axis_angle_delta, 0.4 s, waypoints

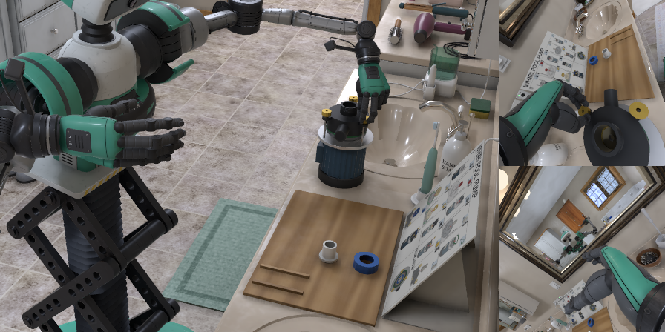R 424 -334 585, 31 95 -4, 95 -31 6, 96, tips 15 -12 123, 21 106 124, 4 106 125, -13 107 122, -28 104 102. L 459 540 226, 0 0 -100, -63 78 0, 15, tips 17 -33 124, 24 -61 126, 6 -65 125, -10 -43 56, -22 -42 51. Base. Camera 1016 -1106 1077, -41 75 -51, 87 50 4

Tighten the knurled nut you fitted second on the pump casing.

right position: 0.2 -0.1 -0.1; rotation: 0.08 0.99 0.08 0.1
left position: 0.2 0.0 0.2; rotation: 0.00 0.00 -1.00 9.1; gripper: 0.1; thumb: -0.1 -3.0 -1.3; index: -0.3 1.6 -0.6; middle: -0.1 1.2 -0.5; ring: 0.0 0.0 0.0; little: 0.1 0.1 0.1
base: 0.0 0.0 0.0
